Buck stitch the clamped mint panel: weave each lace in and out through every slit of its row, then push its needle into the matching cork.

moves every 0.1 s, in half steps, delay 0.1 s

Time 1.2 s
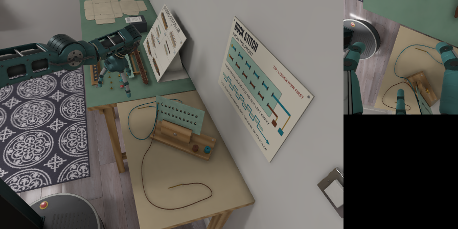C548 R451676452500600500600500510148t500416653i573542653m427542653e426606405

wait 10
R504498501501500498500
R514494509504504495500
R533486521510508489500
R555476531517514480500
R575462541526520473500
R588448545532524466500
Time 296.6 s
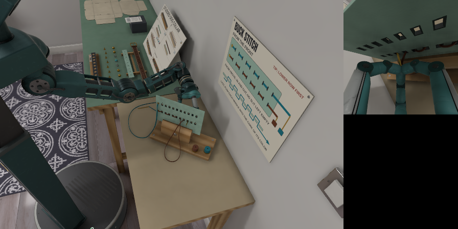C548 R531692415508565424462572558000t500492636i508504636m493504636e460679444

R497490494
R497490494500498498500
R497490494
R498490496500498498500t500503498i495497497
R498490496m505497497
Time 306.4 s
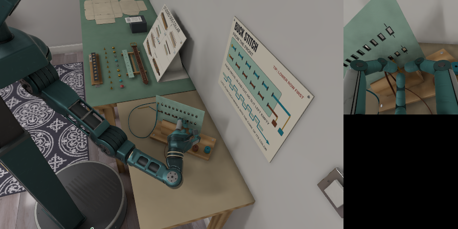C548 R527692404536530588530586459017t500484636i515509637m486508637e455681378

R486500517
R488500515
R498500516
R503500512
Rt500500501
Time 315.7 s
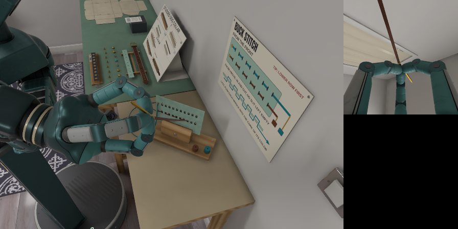C548 R498556297592462488464408515000t500494637i509505637m494503638e424618338

R501512512
R503528524
R498546540494494503500t500513490i484491486m517490484
R488558555487490507500t500511492i487493489m515492487
R477574564483486506500t500511491i486492488
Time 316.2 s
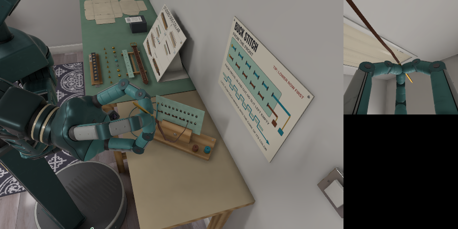C548 R497562302592463489465408517000t500494637i509505637m494503638e426626337

R468590571479484508500t500512490i485491487m517490485
R468602573477482508500t500514489i483490485m518489483
R470606571477480508500i483490484m519489482
R470608571477480506500
R470608571477480506500
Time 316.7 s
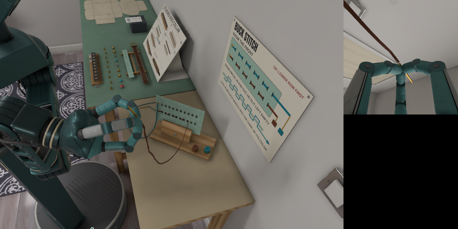C548 R490585320595468508468410529000t500494637i509505637m494503638e423652336

R472606573477480506500
R474604576477480506500
R477602580475480505500
R479602582474478503500
R481600584474478503500
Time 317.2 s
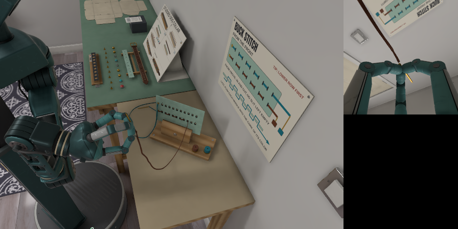C548 R483614341593477529466416541000t500495637i509505637m494503638e419677343

R483596585472478503500
R491596584467476505500
R503596585463476504500
R522596579459476508500
R543596569457478511500t500513490i484491486m517490484
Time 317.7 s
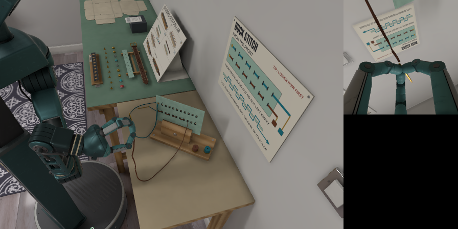C548 R480640364585491552458428556000t500495637i509505637m494503638e417697358

R567590553458484516500t500511491i486492488m515491486
R586584541462490520500t500512490i485491487m517490485
R599578535465498522500t500513489i483490485m518489483
R603574533471504525500t500514488i483490484m519489482
R601574537475510528500
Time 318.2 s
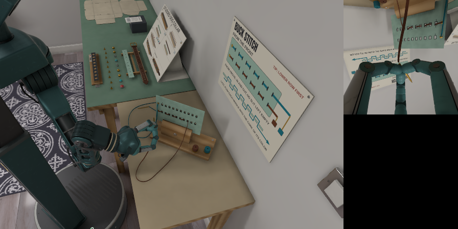C548 R498665378576523560459445573000t500495637i509505637m494503638e430703374

R594576542479516528500
R584580547479520528500
R569582550479522526500
R549574545480522520500
R534564538482520514500
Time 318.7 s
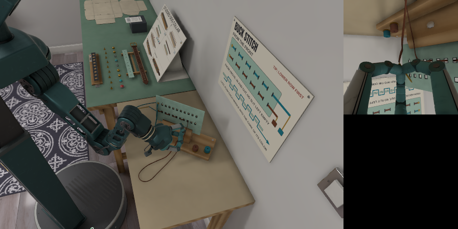C548 R521687389573553544481454587000t500495637i509505637m494503638e442703393

R519548528487514511500
R510534519491510507500t500513490i485491486m517490484
R505516509496506504500t500510492i487493489m514492487
hold
hold
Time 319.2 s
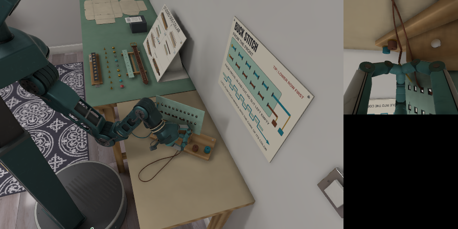C548 R526699396572564529495463593000t500495637i509505637m494503638e442706404

R500500500
hold
R504496504500496498500
R505492507502490498500
R507490507504490498500
R507490507504492498500
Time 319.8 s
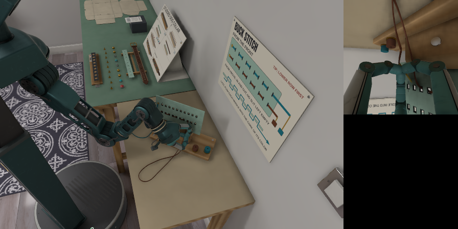C548 R527698397571563533491462592000t500494637i509505637m494503638e442705403

R505490509
R505490511
R505488513
R505490511
R505490511502500498500
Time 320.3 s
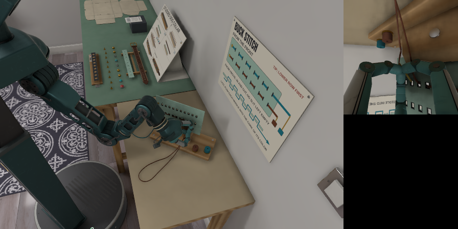C548 R529695400570562535489461591000t500494637i509505637m494503638e445704403

R505490511
R505490513504500498500
R505490513506500499500
R503494508506500497500
R501496506508500497500
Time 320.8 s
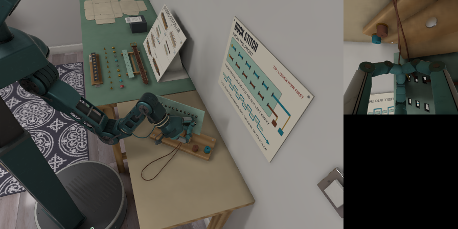C548 R530693403571559538488458590000t500494637i509505637m494503638e446702404

R502500504511500495500
R502502502513500493500
R500504500513500493500
R500504502511500495500t500512491i486492488m516491486
Rt500513490i484491486m517490484
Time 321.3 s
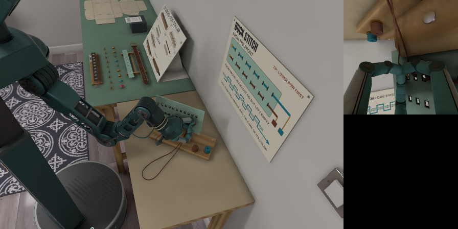C548 R530692403574551543486449585000t500494637i509505637m494503638e444704403

Rt500514489i483490484m519489482
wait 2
Rt500511492i487492489m515491487
R502504502t500509494i489494491m512493490
R502506500t500507495i492495493m510494492
R502510500t500506496i493496495m508495494
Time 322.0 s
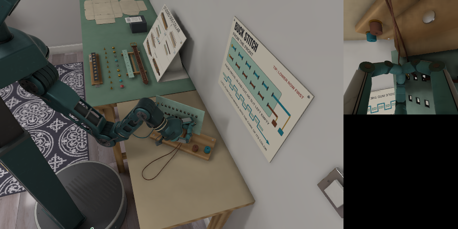C548 R530692403574551544485449585000t500494637i509505637m494503638e443704403

R502516496t500505497i495497496m507496495
R501520492t500504498m506496496
R499524490i496498497m506497496
R497528488t500503498
R497530488i496498497m505497496
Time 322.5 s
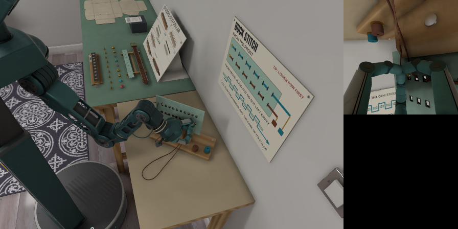C548 R530693402575550544485449584000t500494637i510506637m494504638e442705402

R499526492i496498498m505497497
R500516498i498499499
Rm505497497
Rt500503498
hold
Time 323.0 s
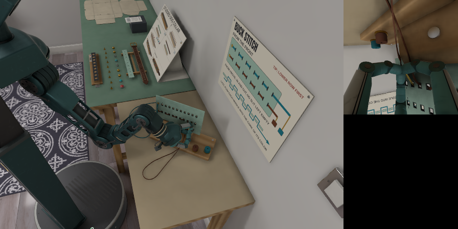C548 R530697401574550544485448584000t500494637i509505636m493504638e440707401

hold
hold
hold
R500490498500494498500
R500480498501490494500t500504498i497498498m506496496
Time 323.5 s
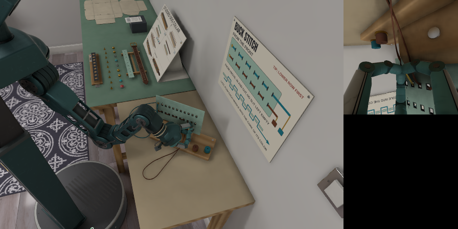C548 R530697401574550544485448584000t500494637i509505637m493504638e440707401

R502476502503486492500
R503476506503484490500
R503478508503486490500t500504497
R503482510501488492500m507496495
R503486508501490494500
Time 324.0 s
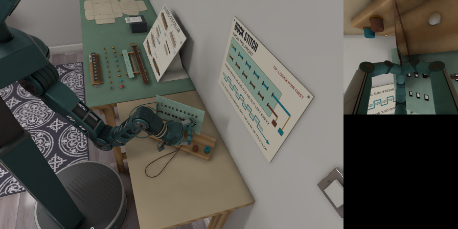C548 R530691402571544554471448580000t500494638i508505636m493504639e441705398

R505488507502492496500
R503490506502494496500
R503492506500494496500
R501492506500494496500
R502492504500496496500
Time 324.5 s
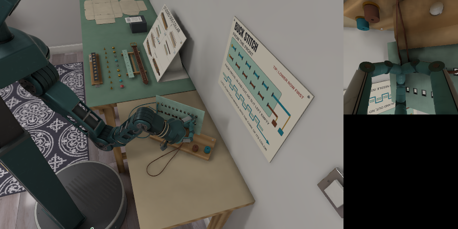C548 R531688404569541560463449578000t500494638i508505636m493504639e442704397

R502492504500498498500
R501490506
hold
hold
Ri496498497
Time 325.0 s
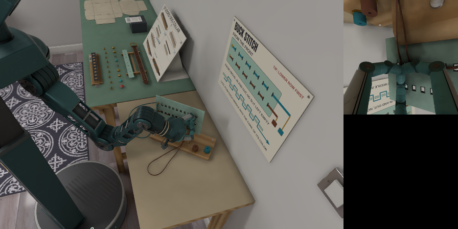C548 R531686405569540561461449577000t500494638i508505636m493504638e443704397

Ri497498498
hold
Rt500501498i499499498m503498496
Rt500494498i503502499m497502497
Rt500490499i505503500m493504498
Ri506503501m493504499
Rm493504501
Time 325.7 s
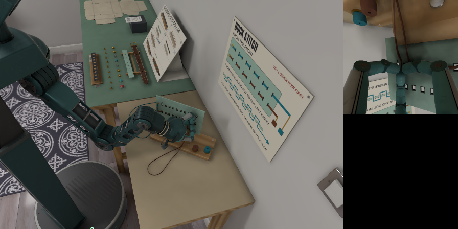C548 R531686405569540561461449577009t500487636i511507636m490506635e443704397

Rm494504501
Rm495503502
Rm495503502
hold
R500500502
R498502496m497502502
R493504487
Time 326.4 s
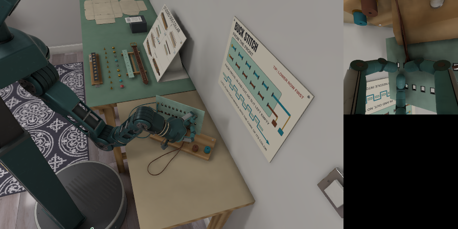C548 R531686405569539561461449577017t500484636i515508637m485509636e443704397

R490504481m500500501
R486500476m503498500
R481494472m503498499
R477486469
R493468475502506498500
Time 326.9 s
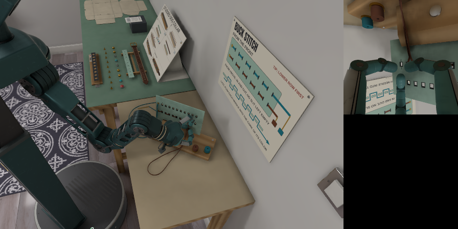C548 R528686400569540561461449577017t500484636i515508637m485509637e441704394

R512448483507512495500
R530424487511520493500
R537408490513528491500
R541394494519534488500
R542388500528540487500
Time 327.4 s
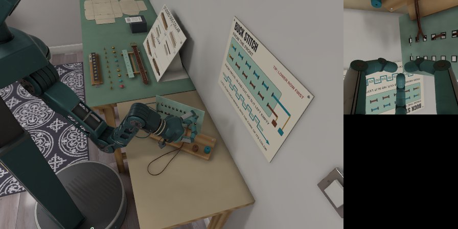C548 R532670394579532553470445578017t500484636i515508637m485508636e448697391

R539392508534544485500
R535404514538546484500
R530422519540546484500
R526438523544544487500i499500500
R519458526545544489500
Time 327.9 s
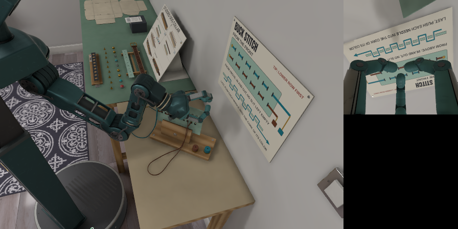C548 R543643396597508523491425566017t500484636i515508637m485508636e460686399

R513472528544544487500
R507488531543544489500
R503498532543544489500
R496510534543544489500
R490522533543546489500
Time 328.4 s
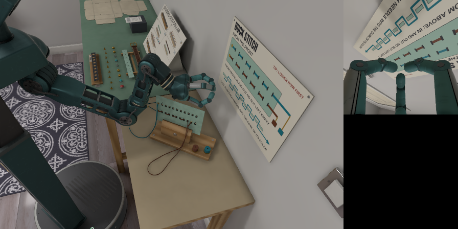C548 R546636402599496484501405532016t500484636i514508637m485508636e463683416

R484532537541546488500
R480540540540548486500
R475548544536550486500
R471554545534550483500
R469560547534550482500
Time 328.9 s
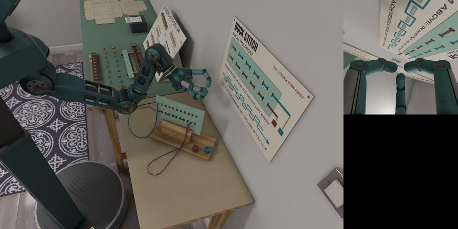C548 R541646411582499442495400495016t500484636i514508637m485508636e459685434

R469564547532552481500
R471570545530552479500
R473576541529552477500
R480582536529552477500
R489584525529552477500
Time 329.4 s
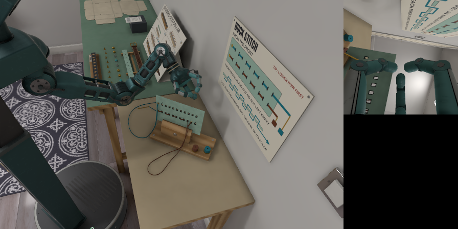C548 R532664422547507412469408476016t500484636i514508637m485508636e454685446

R497586512530550479500
R500584498530546483500
R501572488525540489500
R502556484521532492500
R499538486517522494500
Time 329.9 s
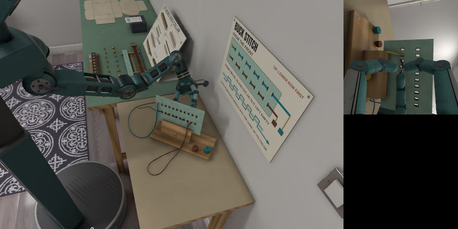C548 R530686425507525404443421475016t500484636i514508637m485508636e459676448

R499524490512516497500
R499512494506508499500
hold
hold
hold
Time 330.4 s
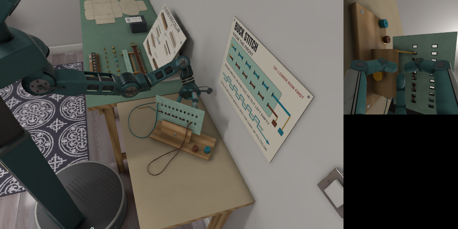C548 R530692422496534406438425476016t500484636i514508637m485508636e462673446

R502498496504498496500
R505498490509498491500
R508496485514498485500
R508494481516496480500
R510494477519496476500
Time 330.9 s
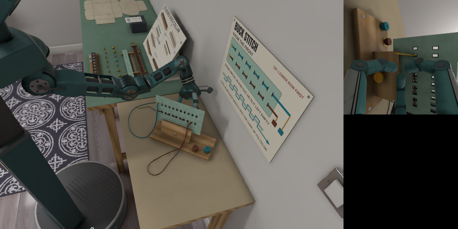C548 R531692421499540408434431471016t500484636i514508637m485508636e461676444

R511496475521496476500
R510494479518496478500
R508496481516498482500
R508500483511498487500
R506506485
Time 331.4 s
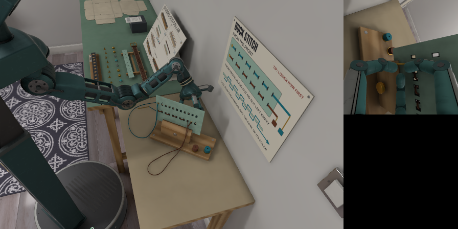C548 R534691415512554416423452458016t500484636i514508637m485508636e459684438

R504510482502500498500
R502510482
R501506488
hold
hold
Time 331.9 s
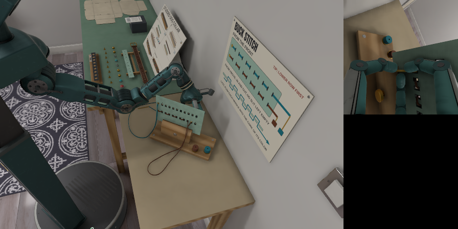C548 R535693411514556418422456457016t500484636i514508637m485508636e458686434

hold
Rt500505500i495497500m504498500
hold
Rt500505500i495497500m504498500
Rt500504500i495497500m504497500
Rt500504500i495497500m504497500
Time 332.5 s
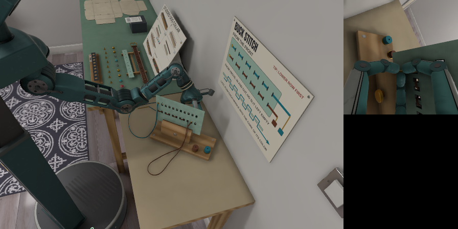C548 R535693411514556418422455457007t500489636i509505637m489506636e458686434

Rt500505500i496497500m501500500
R503504506t500501499i498499499m501499499
R508512515t500503497i495497495m506497496
R507518525502500500500
R503518532508500499500t500504497i494496495m507496496
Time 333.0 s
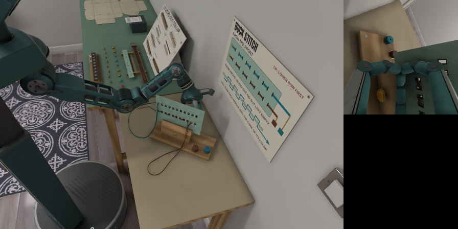C548 R536694412513556418422455457002t500491637i507504638m490506637e459685435

R493520544518500500500
R482524554528502503500
R475530570538502504500t500505497i493496495
R469536585548502505500m508496495
R464540595554504506500
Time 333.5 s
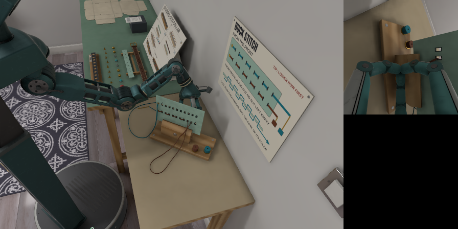C548 R533701426512571430422463450002t500492637i507504638m490506637e458685438

R459542598553504508500
R457542598553502508500
R455540598555502508500
R458536590551504509500
R462530576545504509500
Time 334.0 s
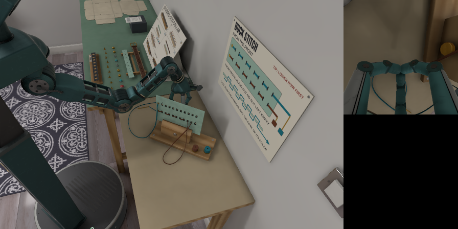C548 R522712453506596472422487439001t500492637i507504638m490506637e453691439

R470526559536502506500
R480528540526502505500
R488528521514500503500
R495528508506500501500
R500522502
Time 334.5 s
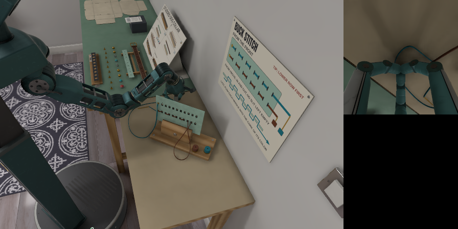C548 R515720468500600500421500438001t500492637i507504638m490506637e448697437

R500510500
Rt500503497i494496495m507496496
hold
hold
hold
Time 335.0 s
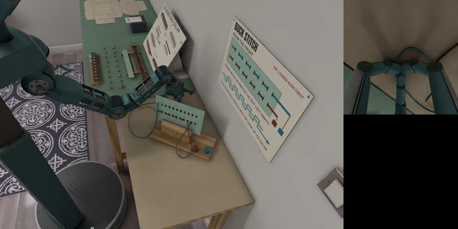C548 R515723468500600500421500439002t500492637i507504638m490506637e447698436

hold
hold
hold
hold
hold
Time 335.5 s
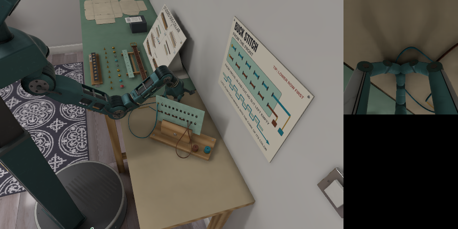C548 R515723468500600500421500439002t500492637i507504638m490506637e447698436

hold
Ri495497496m506497497
Rt500498499i500500498m502499498
Rt500494499i506503498m497502499
Rt500492500i507504499m496502500
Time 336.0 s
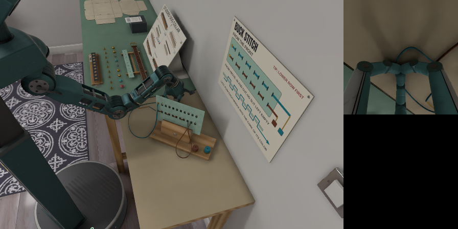C548 R515723468500600500421500439002t500492637i507504637m490506637e447698436

Rt500493501i507504500m495503501
Rt500495501m497501500
Rt500496501
hold
R500494500500498500500
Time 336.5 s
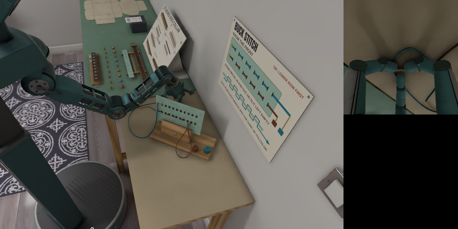C548 R515723468500600500421500439017t500483636i514508636m486508636e447698436

R500482500500496500500
R498478498500488500500t500501500
R496484496500474500500t500502500i499500500
R493490491500460500500
R491490489500450500500
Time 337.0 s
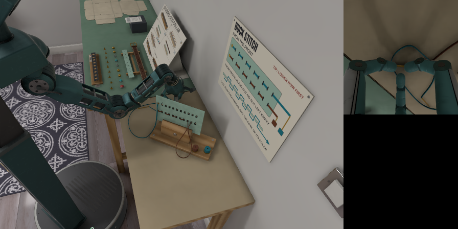C548 R514719468500600500428500431017t500482637i515508636m486508636e449697436

R489490489500442500500
R489490489500438500500
R489488489500438502500
R489488489500440502500
R491490491500446500500
